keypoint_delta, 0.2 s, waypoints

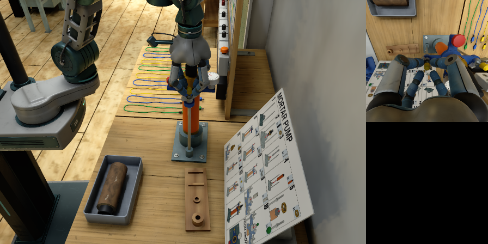R 13 497 703, 0 100 0, 77 0 64, 27, tips 0 -23 157, 24 0 157, 0 23 157, -24 0 157. Base. Camera 794, -1 67 74, 100 1 0

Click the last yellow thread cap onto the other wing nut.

R493479500496500496505500503t500497500i503500500m500503500r497500500 B500500500
